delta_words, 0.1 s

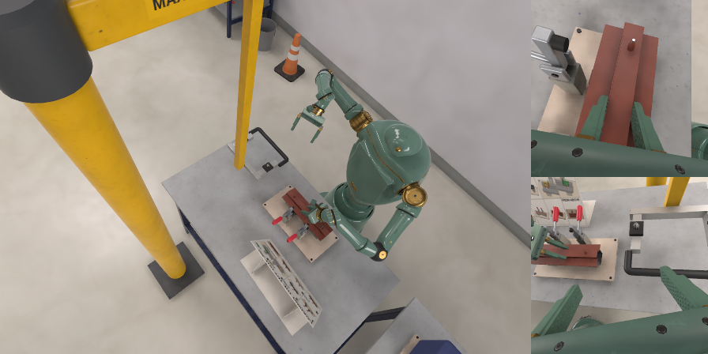R 334 1219 906, -38 74 -55, -82 0 58, 106. L 387 1447 597, -38 80 47, 77 0 64, 32. Base. Camera 1566, 11 88 47, 99 -12 0

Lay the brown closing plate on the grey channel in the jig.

R right 0 L away 1 tipaway 0 open 14 B500500500
